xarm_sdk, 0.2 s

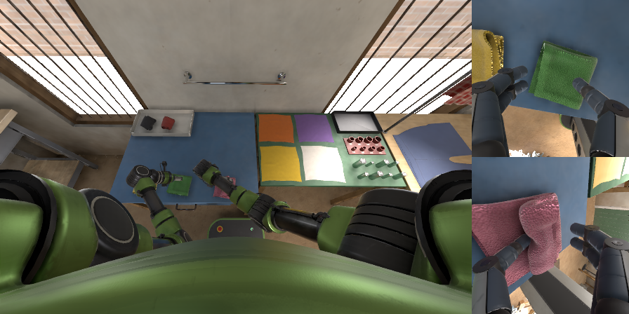R 369 56 808, -5 -67 -74, -6 -74 67, 57, tips 0 -38 145, 12 36 147, -12 37 147. L 383 364 852, 25 10 -96, 6 -99 -9, 65, tips 0 42 145, 12 -40 146, -12 -40 146. Base. Head 0 63. Camera 96 3 1705, 45 0 -89, 0 -100 0
right.set_servo_cartesian([368.8, 56.5, 807.9, 137.6, -0.1, -4.8])
right.set_gripper_position(384)
right.move_thumb(0.0, -37.6, 145.5)
right.move_index(11.5, 36.3, 146.6)
right.move_middle(-11.5, 36.7, 146.6)
left.set_servo_cartesian([383.4, 364.2, 852.1, -174.9, -14.9, 2.1])
left.set_gripper_position(436)
left.move_thumb(0.0, 41.6, 145.2)
left.move_index(11.5, -40.3, 146.3)
left.move_middle(-11.5, -40.2, 146.1)
base.move(0.0, 0.0, 0.0)
head.move(0.0, 63.1)

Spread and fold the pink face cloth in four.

right.set_servo_cartesian([368.3, 54.8, 806.7, 144.0, 0.0, -4.8])
right.set_gripper_position(418)
right.move_thumb(0.0, -40.6, 145.5)
right.move_index(11.5, 38.2, 146.6)
right.move_middle(-11.5, 38.3, 146.6)
left.set_servo_cartesian([383.3, 364.0, 852.2, -174.9, -14.9, 2.1])
left.set_gripper_position(438)
left.move_thumb(0.0, 41.3, 145.2)
left.move_index(11.5, -40.5, 146.4)
left.move_middle(-11.5, -40.0, 146.2)
base.move(0.0, 0.1, 0.0)
head.move(0.1, 63.0)
